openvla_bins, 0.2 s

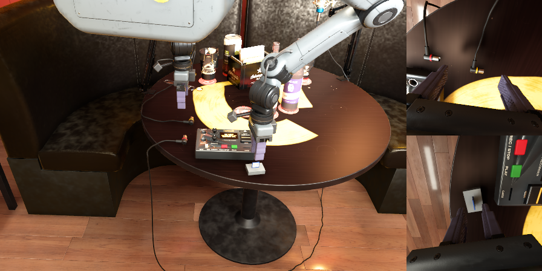R 172 54 1113, -1 82 57, -15 -56 81, 30. L -76 -138 1315, -1 82 57, 5 -56 82, 94. Camera 1510, 1 -82 -57

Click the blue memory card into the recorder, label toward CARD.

128 129 128 128 127 127 81 128 128 128 128 128 128 255
